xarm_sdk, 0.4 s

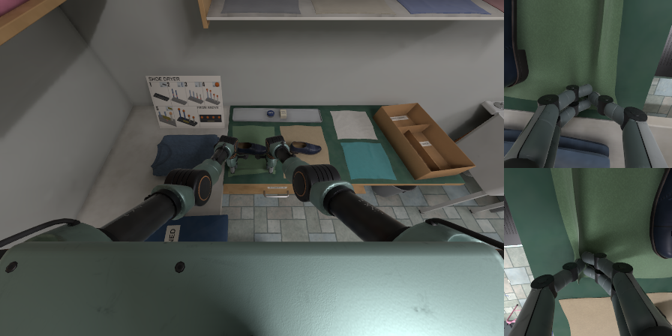R 583 -98 19, 8 0 -100, 100 0 8, 0, tips 0 -12 146, 12 -1 146, -12 0 146. L 583 101 20, 9 0 -100, -100 0 -9, 0, tips 0 9 142, 12 -2 144, -12 -2 144. Base. Head 0 60. Camera 118 0 828, 50 0 -87, 0 -100 0
right.set_servo_cartesian([582.5, -97.6, 18.6, 175.2, -0.2, 89.9])
right.set_gripper_position(0)
right.move_thumb(0.0, -12.3, 146.3)
right.move_index(11.5, -1.0, 145.9)
right.move_middle(-11.5, -0.1, 146.3)
left.set_servo_cartesian([582.9, 100.9, 20.5, -174.8, 0.1, -90.0])
left.set_gripper_position(0)
left.move_thumb(0.0, 8.9, 142.2)
left.move_index(11.5, -2.1, 144.2)
left.move_middle(-11.5, -2.1, 144.2)
base.move(0.0, 0.0, 0.0)
head.move(0.0, 60.3)

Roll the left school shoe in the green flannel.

right.set_servo_cartesian([583.8, -98.7, 15.0, 174.7, -0.1, 89.8])
right.move_thumb(0.0, 15.8, 130.5)
right.move_index(11.5, -19.5, 135.9)
right.move_middle(-11.5, -19.4, 135.3)
left.set_servo_cartesian([580.7, 99.8, 28.6, -174.9, 0.1, -90.0])
left.set_gripper_position(303)
left.move_thumb(0.0, 30.9, 145.2)
left.move_index(11.5, -30.0, 146.9)
left.move_middle(-11.5, -33.7, 146.1)
head.move(-0.1, 60.3)
